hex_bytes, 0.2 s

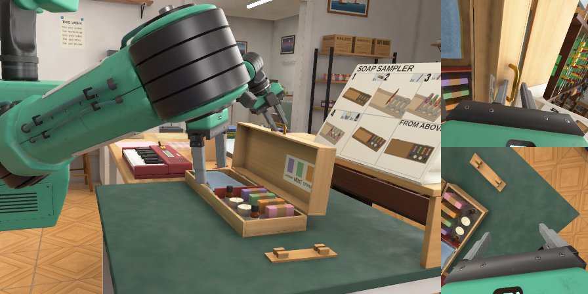R -10 184 779, 10 99 4, -33 8 -94, 107. L 192 134 1221, 53 83 19, 78 -56 29, 27. Base. Camera 379, 1 17 98, 100 -5 0

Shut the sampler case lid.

8008008008008008000608007FF8007F27FF7FFC3F800800800
